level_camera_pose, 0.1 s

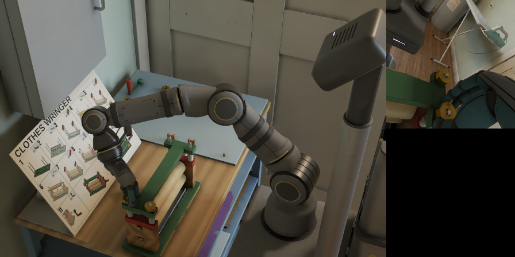R -171 1060 974, 0 100 0, 57 0 -82, 23, tips 13 22 104, 18 56 105, 4 57 105. Base. Camera 1249, -1 65 76, 100 1 0
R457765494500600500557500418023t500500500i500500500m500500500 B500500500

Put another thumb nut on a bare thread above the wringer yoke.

R457765493500600500514500401008t501514496i499490497m500495498
